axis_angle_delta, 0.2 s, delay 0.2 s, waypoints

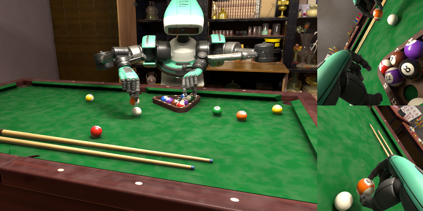R 720 -219 94, 11 6 -99, 87 47 12, 22, tips 15 20 124, 14 70 125, 7 45 63, -10 42 56, -22 41 51. L 572 24 67, 43 5 -90, -73 61 -31, 35, tips 16 -12 124, 15 -81 126, 7 -43 70, -10 -40 61, -22 -40 56. Base. Camera 1824 -43 396, -95 -6 -29, -6 100 -2

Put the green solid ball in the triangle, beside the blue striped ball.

right position: -6.5 7.6 0.0; rotation: 0.34 0.39 0.86 0.6; gripper: 0.7; thumb: 0.1 1.5 -0.3; index: 0.2 -1.4 -0.3; middle: 0.0 0.0 0.0; ring: 0.0 0.0 0.0; little: 0.1 -0.1 0.0
left position: 4.7 5.3 0.0; rotation: -0.29 0.93 0.22 16.5; gripper: 3.5; thumb: -0.1 0.0 0.0; index: 0.0 0.0 0.0; middle: -0.1 -0.1 0.4; ring: 0.0 0.0 0.3; little: 0.1 0.1 0.2
base: 0.0 0.0 0.0
